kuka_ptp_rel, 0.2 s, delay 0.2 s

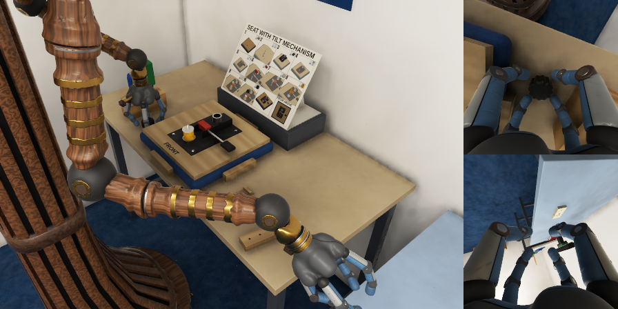R joints 2 -14 48 101 -3 -45 0, 366 -770 943, 35 -65 -67, 58 -41 71, 53, tips 0 -37 179, 36 0 179, 0 36 179, -37 0 179. L joints 82 55 -136 103 39 -64 22, 413 337 825, 0 1 -100, -89 45 0, 68, tips 0 43 179, 44 0 179, 0 -44 179, -44 -1 179. Torso joints 624. Base. Camera -158 -1012 1772, 47 62 -62, 79 -61 -2

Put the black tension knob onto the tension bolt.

R: GRIP(53.7)
L: GRIP(53.3)
L: SET_thumb({thumb_x 0.0, thumb_y -3.4, thumb_z 0.3})
L: SET_index({index_x -2.8, index_y 0.0, index_z 0.5})
L: SET_middle({middle_x 0.0, middle_y 2.5, middle_z 0.0})
L: SET_ring({ring_x 2.8, ring_y -0.3, ring_z 0.4})
